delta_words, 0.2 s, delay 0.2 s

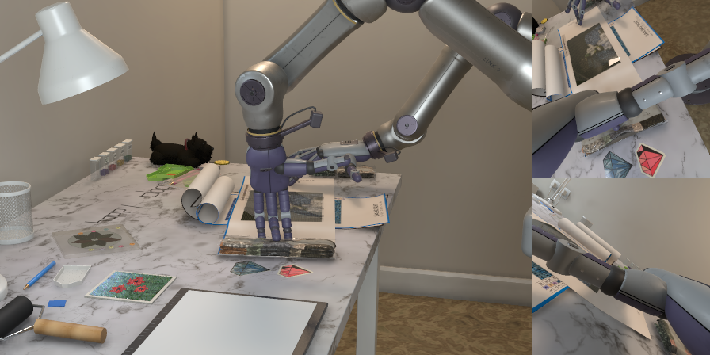R 114 557 1915, -44 90 3, -90 -44 8, 98, tips 134 1 35, 28 115 137, 5 116 139, -21 151 116. L 29 492 1456, 11 84 -53, 3 -53 -85, 81, tips 134 -1 35, 28 -115 137, 6 -82 138, -18 -116 134. Camera 1284, 0 26 96, 100 0 0

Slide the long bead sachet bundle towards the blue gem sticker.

R right 2 down 8 near 1 tipright 2 close 3t500500500i500500500m500494499r500500500 L left 2 near 9 tipaway 0 open 1t500500500i500500500m500499500r501501500
